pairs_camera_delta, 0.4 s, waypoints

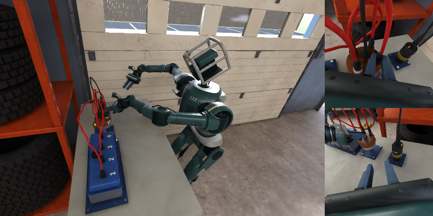R -282 -160 1325, -55 78 -31, -80 -38 47, 29. L -375 12 1155, -87 28 40, 22 -51 83, 15. Base. Camera 839, 8 -84 -54

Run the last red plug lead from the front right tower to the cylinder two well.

R: position x=-1 y=+0 z=+0 | L: position x=-1 y=+10 z=+6 rotation rx=-0.2 ry=+0.2 rz=-0.5 grip=-14 | base forward=+0 left=+0 turn_left=+0.0
